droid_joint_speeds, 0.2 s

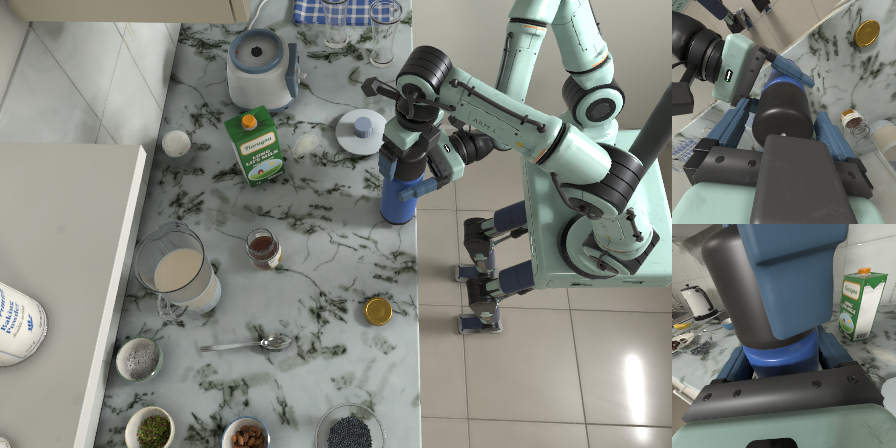R joints -5 19 39 136 22 -60 136, 386 79 179, 90 42 -9, 42 -91 0, 76. L joints -36 20 -6 64 -19 97 162, 371 71 249, 2 -2 -100, 70 71 0, 94. Torso joints 292. Camera 459 589 1092, 4 -41 -91, -100 -4 -2

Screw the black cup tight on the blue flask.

[0.00, 0.00, 0.00, 0.00, 0.00, 0.00, 0.00, 0.30, -0.03, 0.04, -0.03, -0.05, 0.00, 0.06, 0.22, 0.00, 0.000]
